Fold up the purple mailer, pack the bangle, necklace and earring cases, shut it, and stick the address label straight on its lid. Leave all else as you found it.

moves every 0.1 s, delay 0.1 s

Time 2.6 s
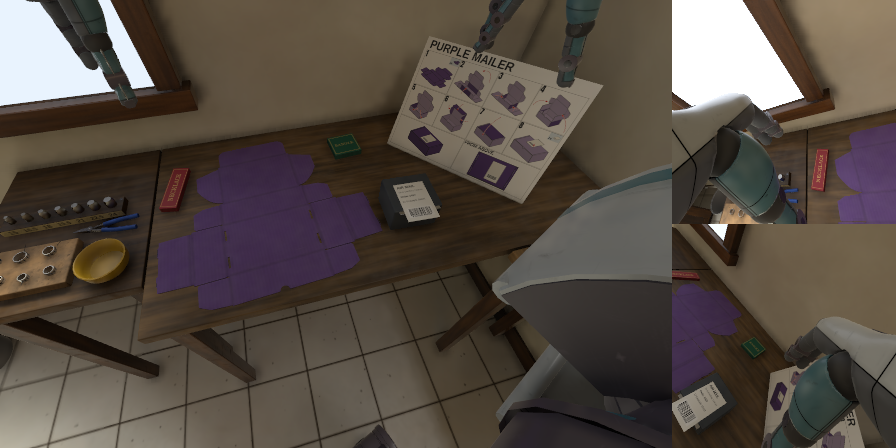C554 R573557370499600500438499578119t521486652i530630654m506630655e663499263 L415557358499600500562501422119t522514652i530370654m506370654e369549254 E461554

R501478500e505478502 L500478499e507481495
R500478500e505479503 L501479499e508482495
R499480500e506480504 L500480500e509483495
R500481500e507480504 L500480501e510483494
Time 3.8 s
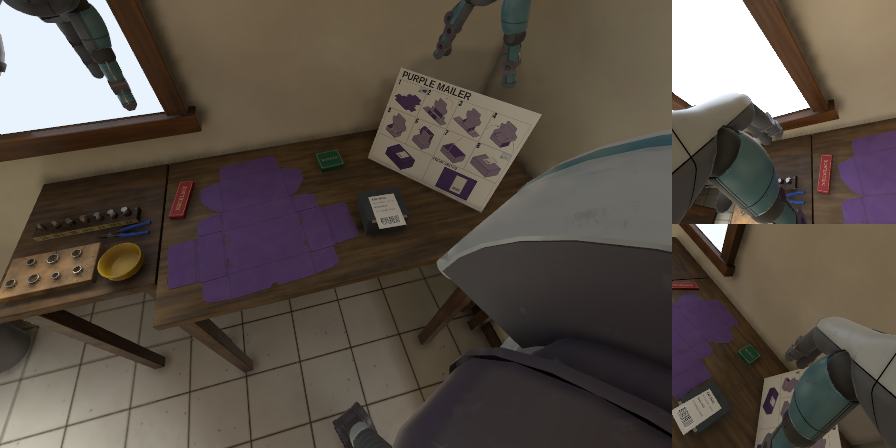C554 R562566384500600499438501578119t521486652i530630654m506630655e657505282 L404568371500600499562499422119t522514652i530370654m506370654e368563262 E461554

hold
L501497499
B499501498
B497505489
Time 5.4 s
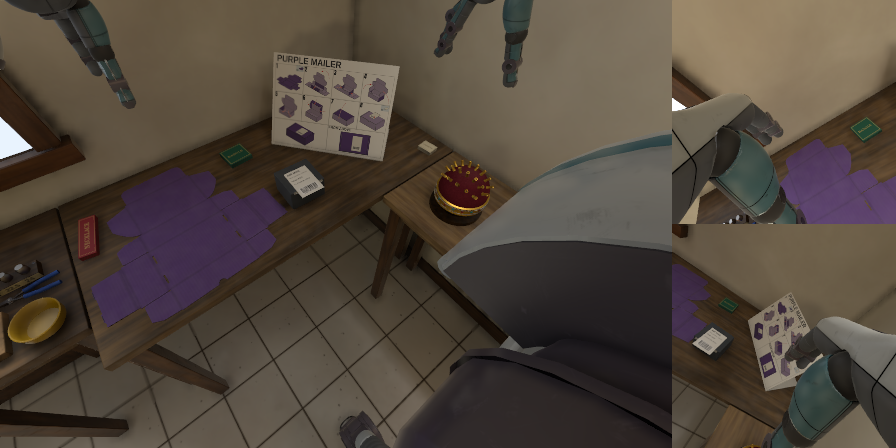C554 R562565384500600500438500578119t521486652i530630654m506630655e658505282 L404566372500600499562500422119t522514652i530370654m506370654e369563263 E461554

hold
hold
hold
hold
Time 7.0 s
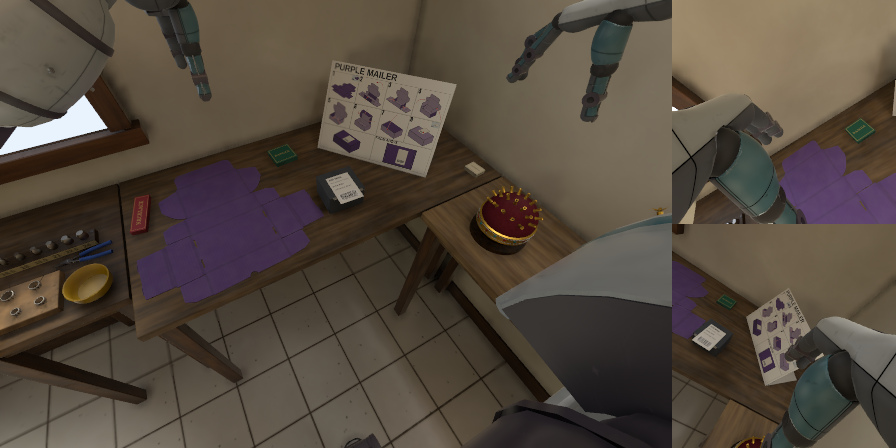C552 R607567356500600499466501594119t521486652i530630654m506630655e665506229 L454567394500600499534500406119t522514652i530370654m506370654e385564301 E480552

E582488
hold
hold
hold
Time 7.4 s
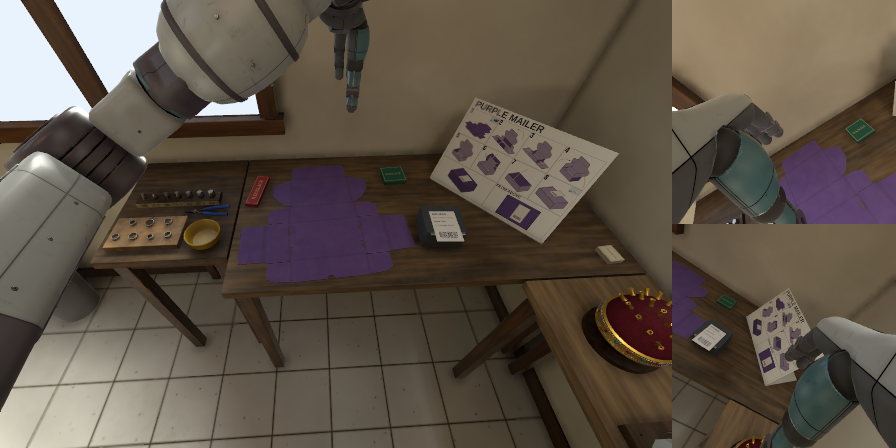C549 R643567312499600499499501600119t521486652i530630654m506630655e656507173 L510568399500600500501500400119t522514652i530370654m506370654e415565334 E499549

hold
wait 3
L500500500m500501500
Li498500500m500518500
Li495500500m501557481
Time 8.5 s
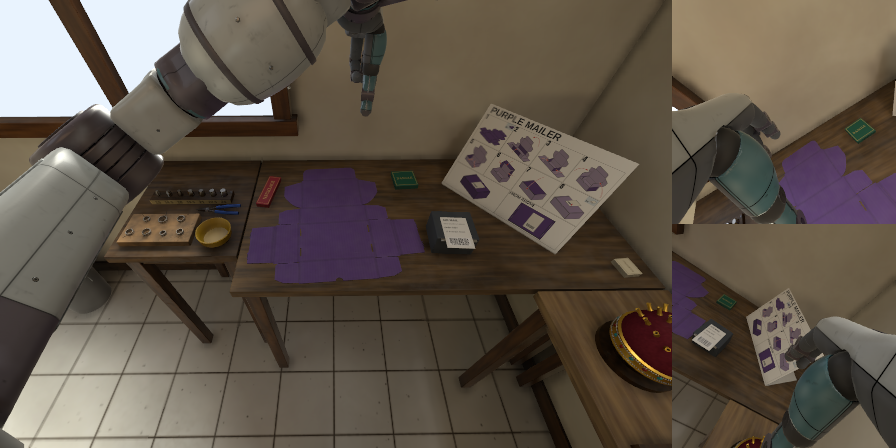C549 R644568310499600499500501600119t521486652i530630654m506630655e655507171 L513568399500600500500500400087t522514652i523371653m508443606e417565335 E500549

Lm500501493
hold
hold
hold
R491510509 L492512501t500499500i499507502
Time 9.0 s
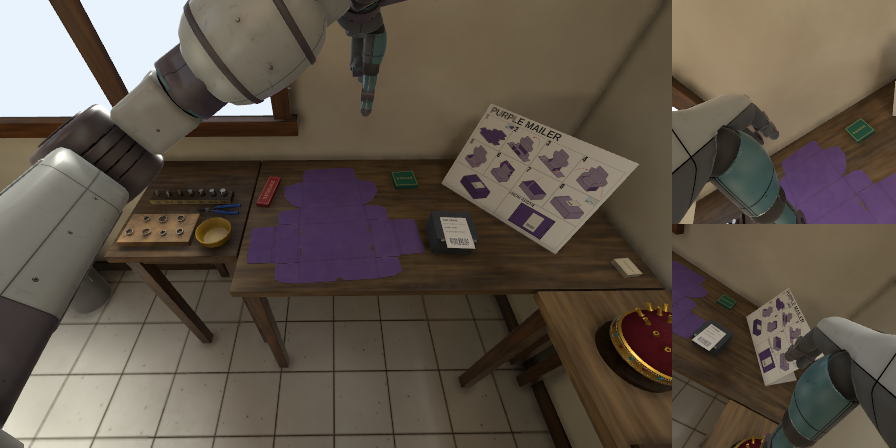C549 R644568310499600499500501600119t521486652i530630654m506630655e655507171 L513568399500600500500500400086t522514652i522371653m508445593e417565335 E500549

R482521518499500500500 L483525501499499500500t500496501i500512502
R472532528498499500500 L474541503498499500500t500493502i500514502
R467536534 L469547505498499500500t500490501i500513500
R462541538499499500500 L465553505498499500500t500489501i500511500e466528480
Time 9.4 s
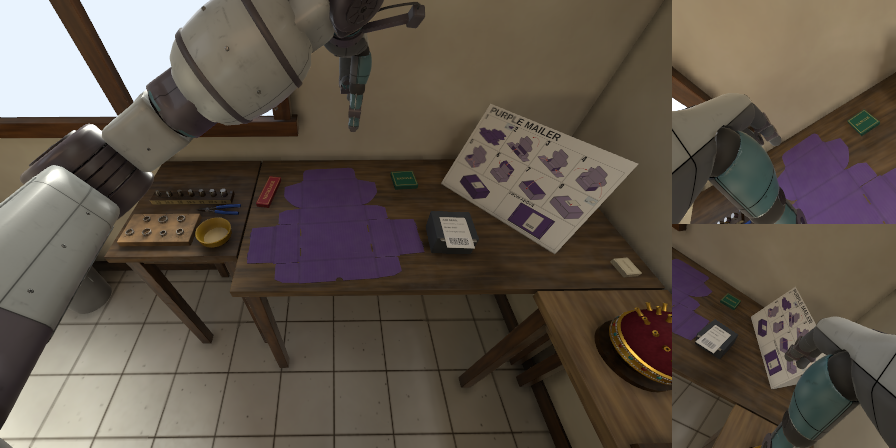C549 R634578320499600498499502600119t521486652i530630654m506630655e661509184 L504582399499600498501498400071t522507654i522386655m508445593e408574331 E500549

R461543538499499500500 L463555503498499499500t500489500i500511499e465527477
R461543538499499499500 L463554502498499499500t500490500i500510494e466526476
R462543538499499499500 L464555502498499500500t499490500i501510488e469525475
R461544539499499500500 L464556503498499500500t499491499i502510484e471524475
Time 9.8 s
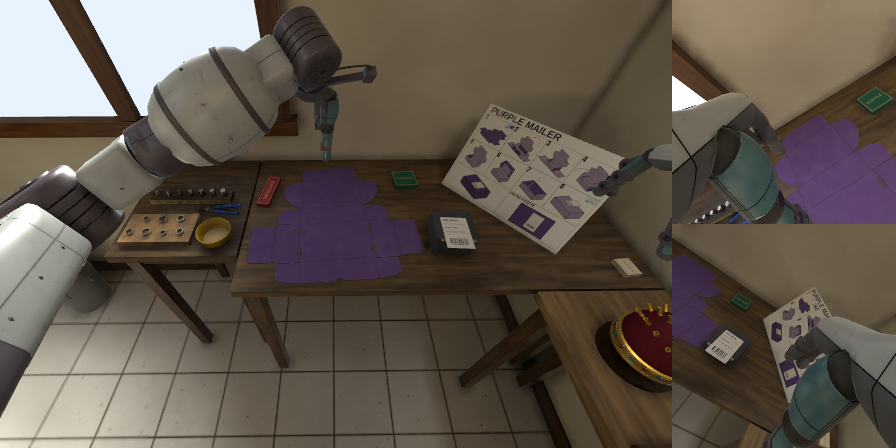C549 R619596335500600495498505600119t521486652i530630654m506630655e670524209 L489604400500600495502495400050t522494654i522401649m508445593e395584322 E500549

R461544539499499500500 L463556504498499500500t500491494i503509486e473522474
R461544539499499500500 L463556504498499499500t501491488i502509492e474521474
R461543538499499499500 L463556503498498499500t503490484i501503497e476519474
R461544538499499499500 L463556502498498500500t502491485i500503500e478518475
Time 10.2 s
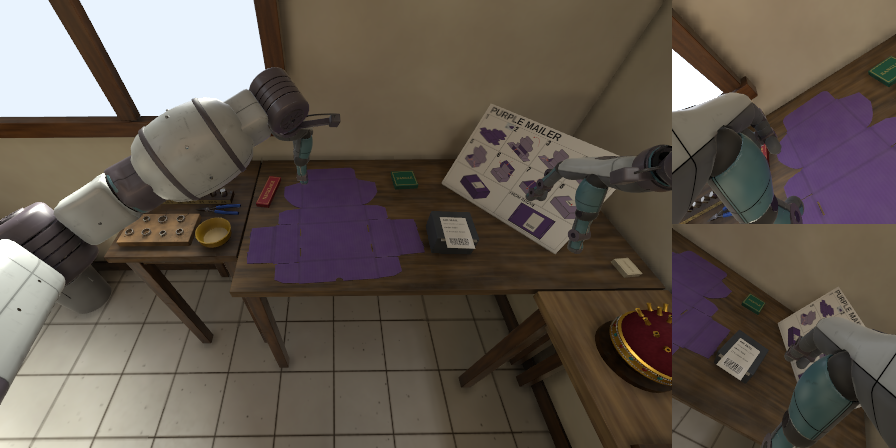C549 R604613350499600493497507600119t521486652i530630654m506630655e671548233 L475627401500600492504492400032t523481643i525411635m508445593e384593311 E500549

R461543538499499499500 L463556503t501490490i500502500e481516476
R461544538499499499500 L463556503498499500500t499498500e482515476
R461544539499499499500 L463556503t500495501i501507498m500500497e484514477
R461544539499499500500e472546550 L463556503498499499500t500502499i500501500m500501500e487514479
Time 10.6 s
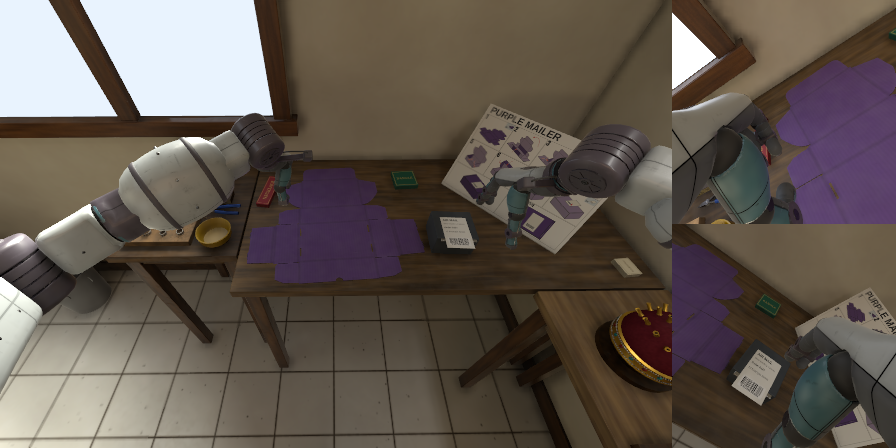C549 R588631366500600491496509599119t521486652i530630654m506630655e663571256 L460649403500599489506489401024t523474636i525414635m508445592e377599302 E500549

R461544538499499500500 L464556502t501499497e489513481
R461543538499499499500 L466551502499498500500m500500502e492512484
R461544538499499499500 L470545502499498500500t501497499e494510487
R462545539499499499500 L476537502t500496499i500504499m500500499e497508490
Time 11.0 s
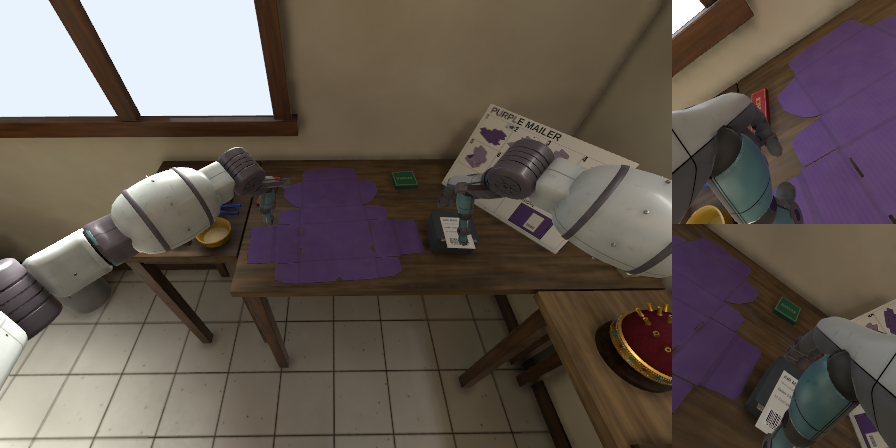C549 R572648381500599488494512599119t521486652i530630654m506630655e650587274 L446670403501599486507486401022t524473633i525414635m508446593e374603296 E500549

R463544538499499500500 L482528502t501491498i502509497m500501496
R465540536 L490514502500500500500t500498500i500499500m501500500
R469537531500499499500 Lm500500501
R475530525500499499500 Lt499503501m500499502
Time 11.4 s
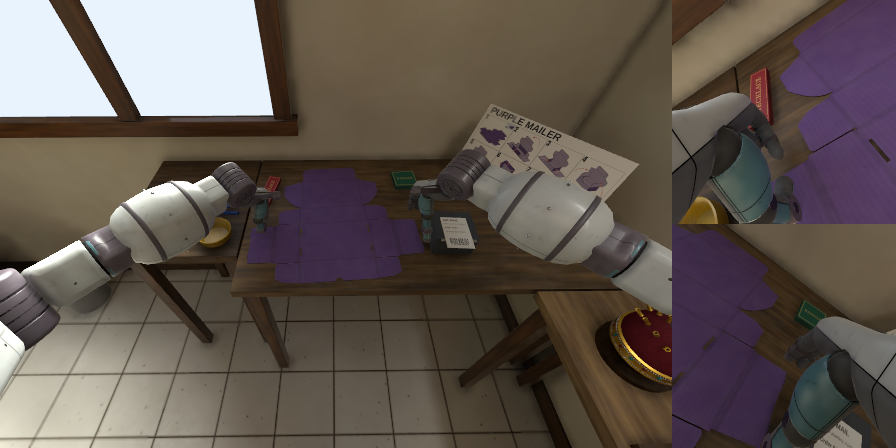C549 R558665395501599486493514599119t521486652i530630654m506630655e633600288 L441678404501599486508486401016t525468633i526416635m509446592e374605294 E500549

R482522520
R491512511
R497505504 L500500499
hold
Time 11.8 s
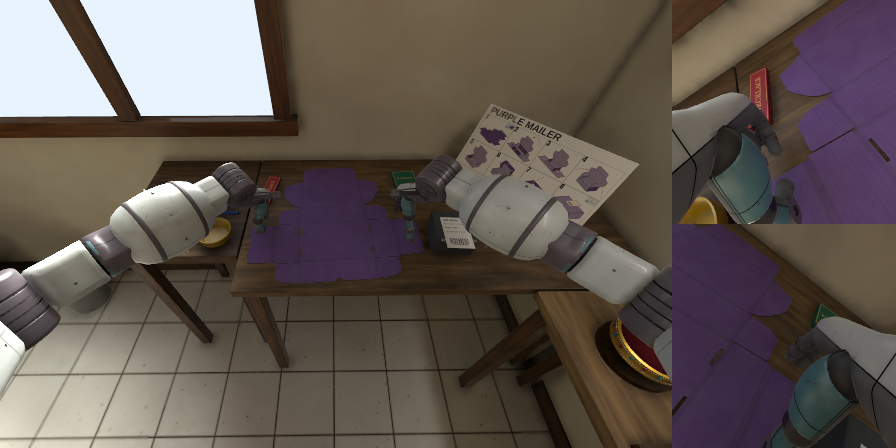C549 R552671400501599486493514599119t521486652i530630654m506630655e626603293 L441678404501599486508486401019t524469633i525414635m508446593e374605294 E500549

hold
hold
hold
hold
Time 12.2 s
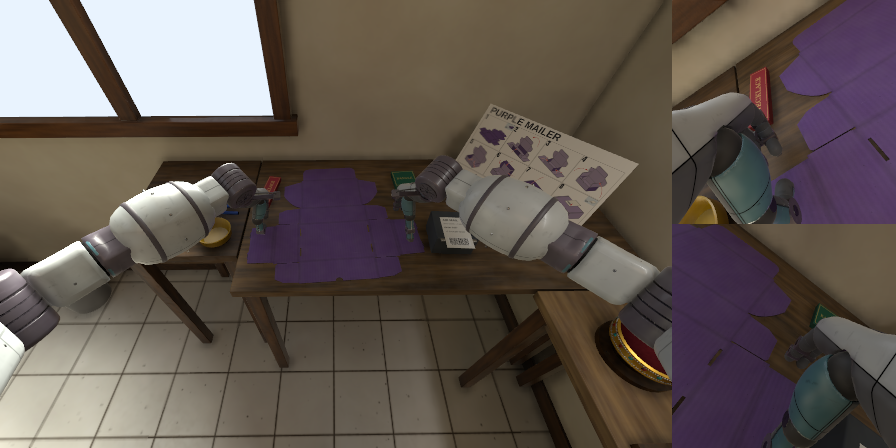C549 R552671401501599486493514599119t521486652i530630654m506630655e626603293 L441678404501599486508486401019t524469633i525414635m508446593e373605294 E500549

Re496509497
Re491521492
Re486529488
Re483531488 L500500500
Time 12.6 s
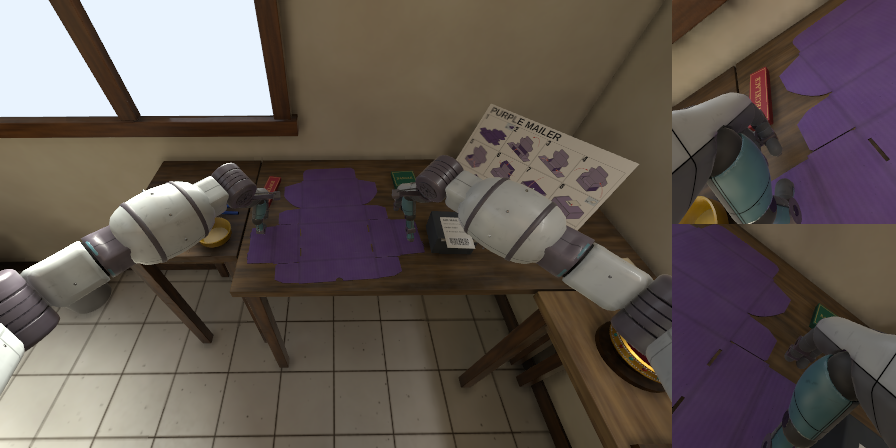C549 R552671400501599486493514599119t521486652i530630654m506630655e623610290 L441678404501599486508486401019t524469633i525414635m508446593e373605294 E500549

R500499500500500500500e481530488
Re478530488
Re476530488
Re474528489
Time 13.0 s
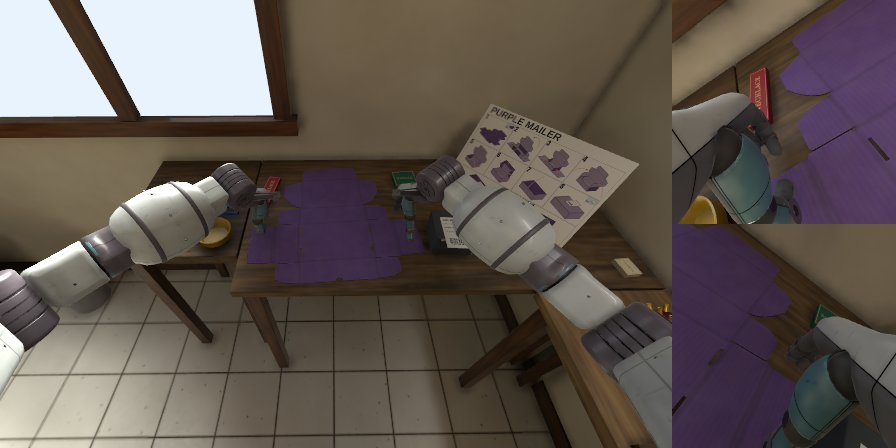C549 R552670401500599486493514599119t521486652i530630654m506630655e615622285 L441677404501599486508486401019t524469633i525414635m508446593e373605294 E500549

R500502499e472528489
Re474524491
R500501499
hold
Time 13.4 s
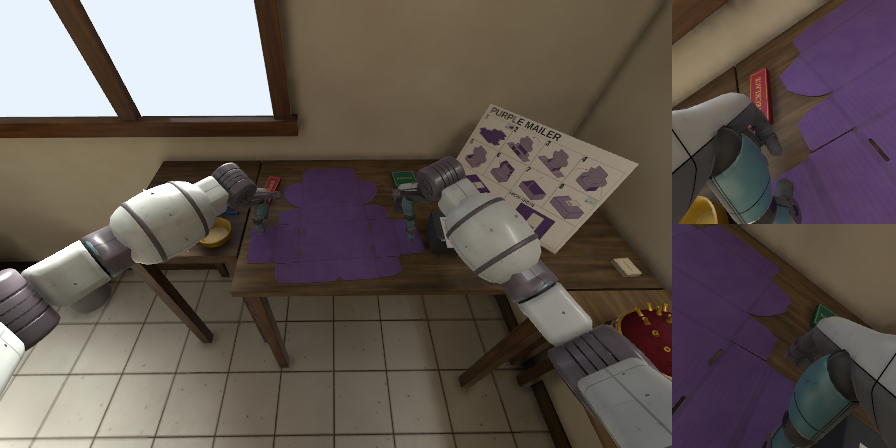C549 R552671401500599486493514599119t521486652i530630654m506630655e606631282 L441678404501599486508486401019t524469633i525414635m508445593e374605294 E500549

hold
hold
hold
hold
Le506513494
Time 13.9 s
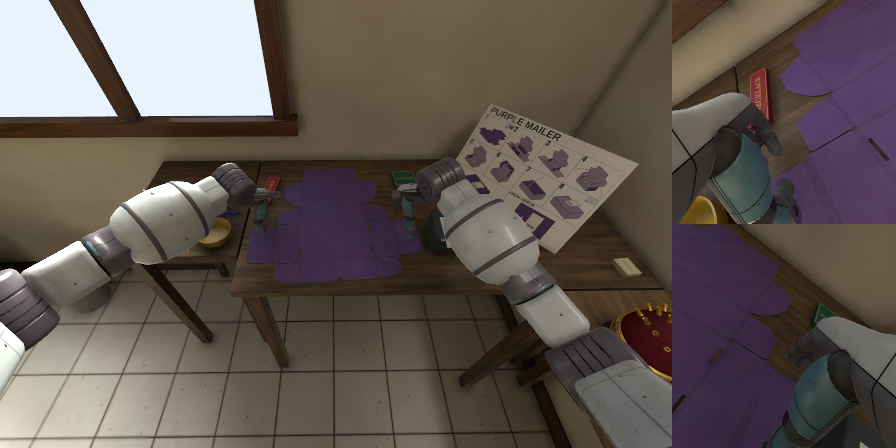C549 R553671400501599486493514599119t521486652i530630654m506630655e606631282 L441678404501599486508486401019t524469633i525414635m508446593e374605294 E500549

Le512525489
Le516532486
Le518532487
Le521531487
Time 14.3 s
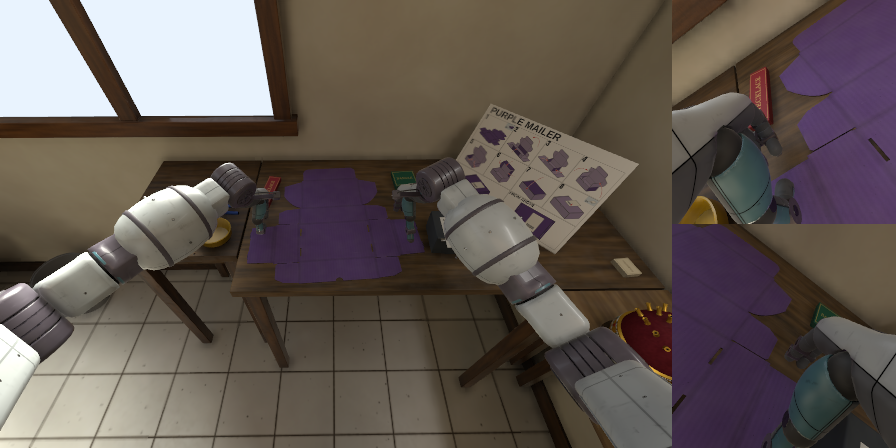C549 R553671400501599486493514599119t521486652i530630654m506630655e606631282 L441678404501599486507486401019t524469633i525414635m508445593e379616289 E500549

L500500501e524531487
Le526530487
R500501500 Le528529488
Le529528488
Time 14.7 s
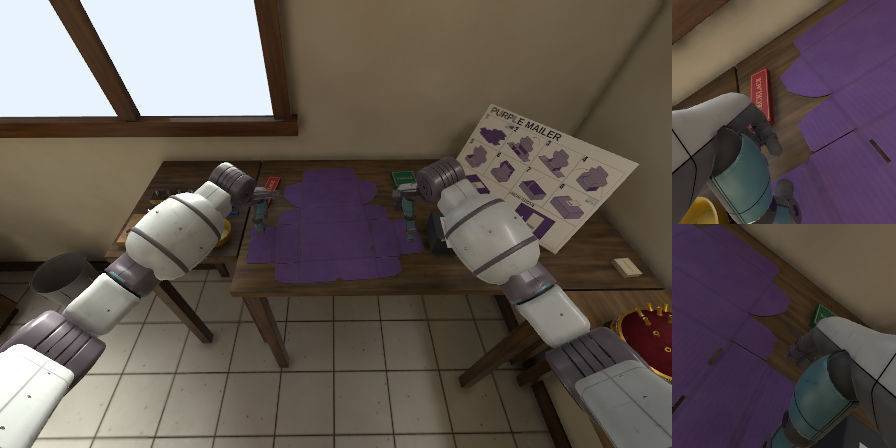C549 R553671400501599486493514599119t521486652i530630654m506630655e606631281 L441678404502599486507485401019t524469633i525414635m508445593e389628284 E500549

Le532526489
Le534525489
Le536524491
L500500500e538522492
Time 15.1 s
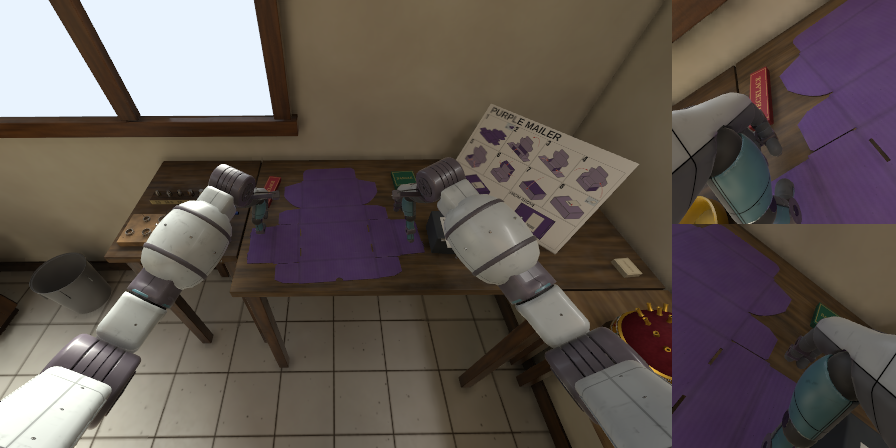C549 R553671401501599486493514599119t521486652i530630654m506630655e606631282 L441678404502599486507486401019t524469633i525414635m508445593e399636281 E500549

Le540520492
L500499500e530513495
hold
L500501500
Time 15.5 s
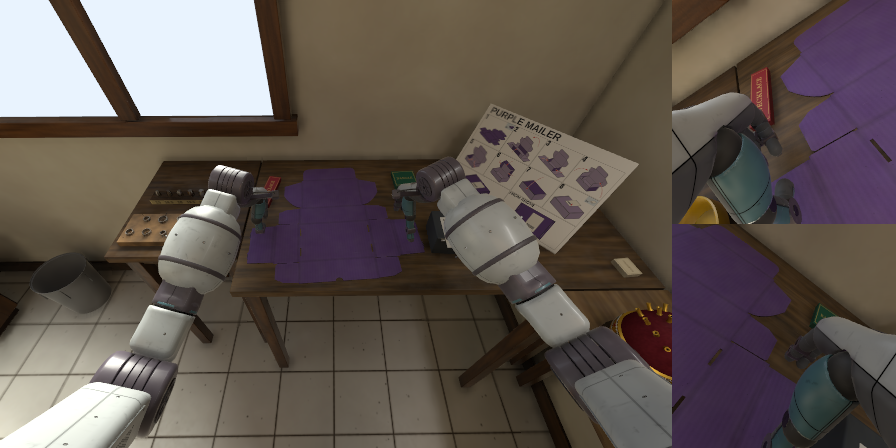C549 R552671401501599487493513599119t521486652i530630654m506630655e606631282 L441678404502599486507485401019t524469633i525414635m508445593e414644277 E500549

hold
hold
hold
R501506499 L501506498
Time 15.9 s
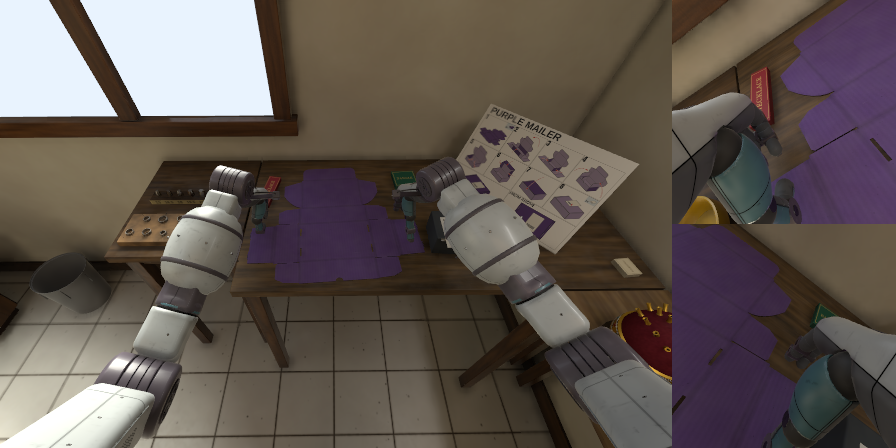C549 R553671401501599486493514599119t521486652i530630654m506630655e606631282 L441678404501599486507486401019t524469633i525414635m508445593e414644278 E500549

R501511498 L501511496
R501514497 L501514495
R500510498 L501511496
R500507498500499500500 L501508496
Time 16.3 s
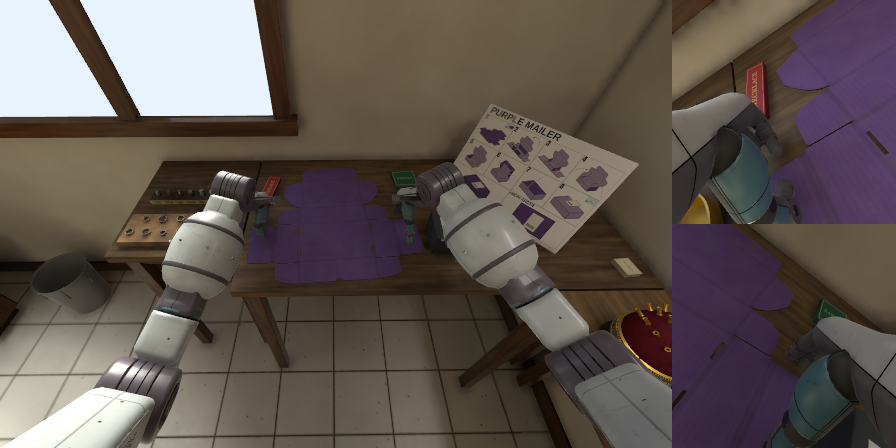C549 R553675400501599486493514599119t521486652i530630654m506630655e606632280 L441682403501599486507486401019t524469633i525414635m508445593e414645275 E500549

R500507495 L501508494
R501504486500500500500 L501505488
R501503474499501500500 L501503478
R502503462499502500500 L501503468500501500500
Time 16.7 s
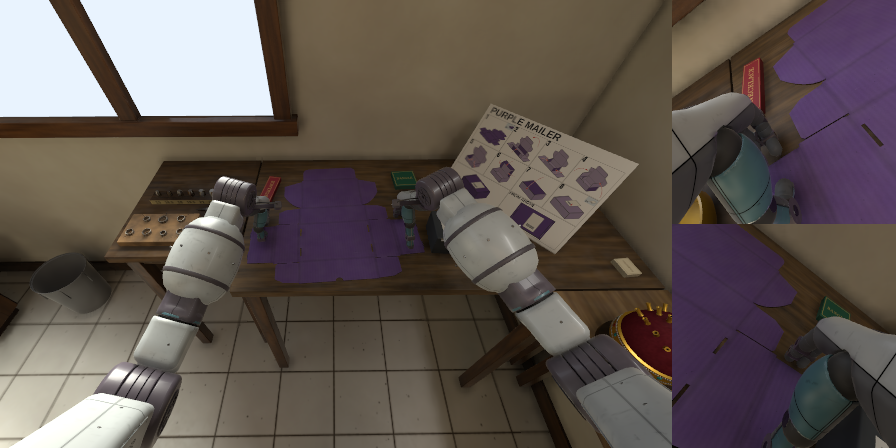C549 R553677396501599487492513599119t521486652i530630654m506633654e608633276 L442684400501599486507486401019t524469633i525414634m508445593e413647271 E500549

R502503454499502500500m500497501 L501503462499502500500i500501501
R502502448498503500500m500496501 L501503457499503500500
R502502446498503500500m500495501 L502502455
R501502447498503500500m500495501 L502503456498502500500
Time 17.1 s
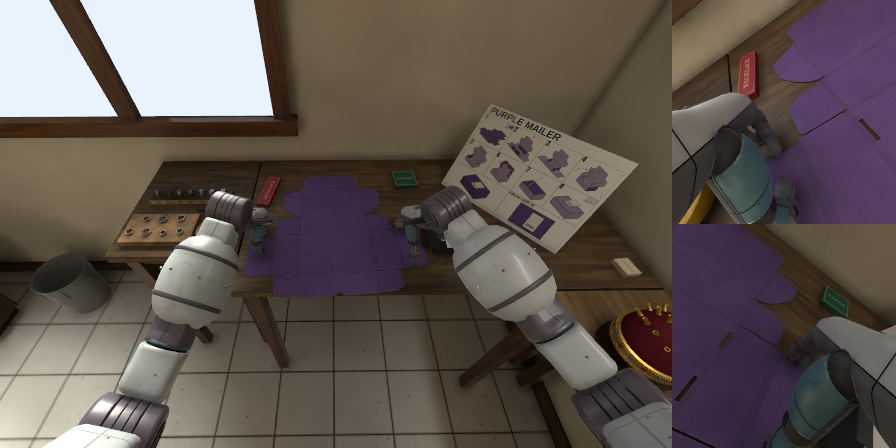C549 R553677378500599488496512599119t521486652i530630653m506633654e615637260 L442684385501599487504487401019t524469633i525414635m508445593e409651257 E500549

R501502451m500495501 L501503460498502500500
R501502462497502500500m500495501 L501503469498502500500
R501501474 L501502478498502500500
R500495489m500496501 L500496491i499500501
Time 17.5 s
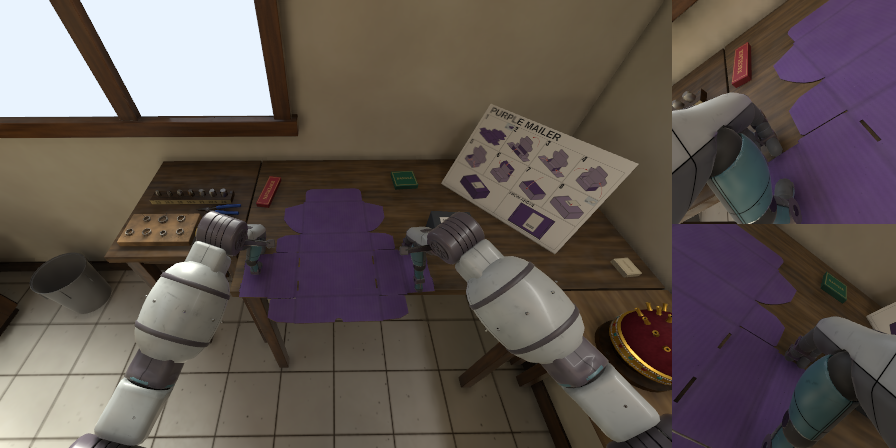C549 R554677361500599488498512599119t521486652i530630654m506630654e620637249 L443683371501599487502487401019t524469633i525414635m508445593e405653246 E500549

R500488498498499500500 L500488498499501500500
R497478499499495500500m500499501 L500477494500502500500i500500501
R494474494500489500500m500502500 L502471483502506498500i500500499
R487482493500480501500m500503499 L504477474505515494500i500500499
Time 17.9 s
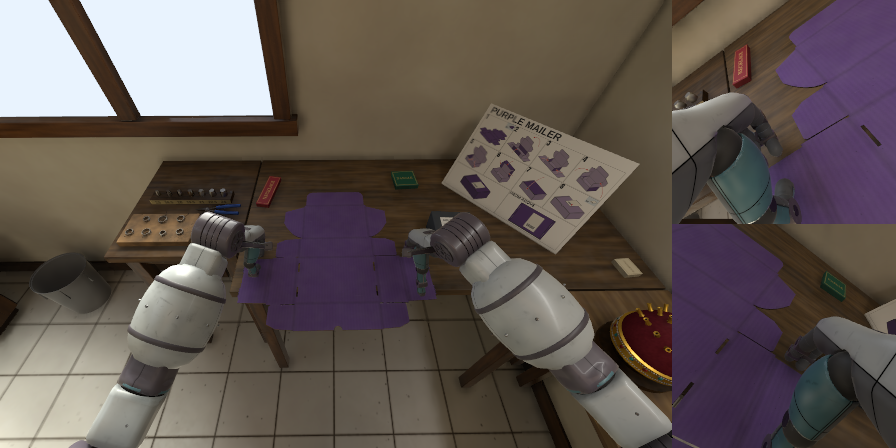C549 R553671358501599487494513599119t521486652i530630654m506627655e623635249 L443677367500599487500487401019t524469633i525414636m508445593e402652244 E500549

R482494495501472502500 L506488470509524491500
R479503498501467502500 L506498471511529489500
R478505500502465502500 L507502474512530487500
R478506500501464503500 L507503475512531486500
